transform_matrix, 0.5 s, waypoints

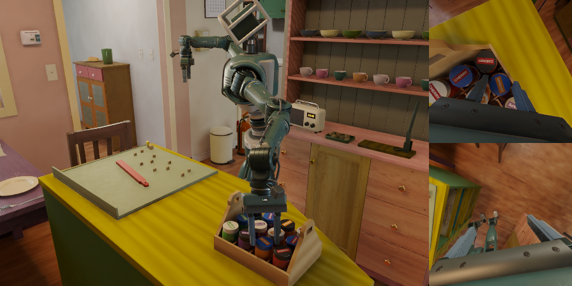R 399 -310 302, 0 0 -100, 0 -100 0, 110. L -33 878 85, -6 37 -93, 98 17 0, 52. Base. Camera 0 1625 624, 12 -93 -34, -99 -12 -1
right matrix: 1.000 0.000 0.000 0.399 0.000 -1.000 0.000 -0.310 0.000 0.000 -1.000 0.302; gripper: 0.110
left matrix: -0.162 0.985 -0.060 -0.033 0.914 0.173 0.368 0.878 0.373 0.004 -0.928 0.085; gripper: 0.052
base: 0.000 0.000 0.000

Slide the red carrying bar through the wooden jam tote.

right matrix: 1.000 0.000 0.000 0.399 0.000 -1.000 0.000 -0.309 0.000 0.000 -1.000 0.302
left matrix: -0.070 0.997 -0.031 0.026 0.932 0.076 0.355 0.848 0.356 -0.004 -0.934 0.133; gripper: 0.049
